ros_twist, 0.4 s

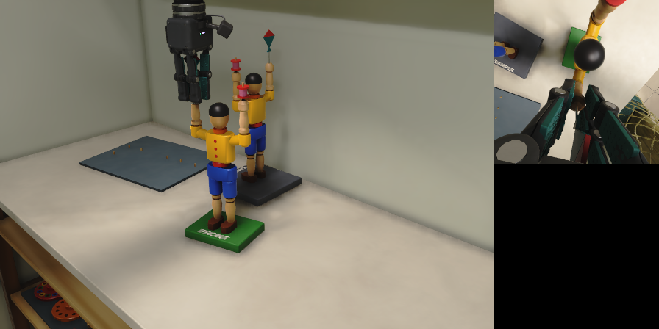R 653 -463 318, 0 1 -100, -100 -2 0, 17. Base. Camera -172 -1106 598, 78 49 -39, 52 -85 -3

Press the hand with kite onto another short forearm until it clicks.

twist: {linear: {x: 0.000, y: 0.000, z: -0.020}, angular: {x: 0.00, y: 0.00, z: 0.00}}
gripper: {position: 0.010}
cmd_vel: {linear: {x: 0.000, y: 0.000}, angular: {z: 0.000}}
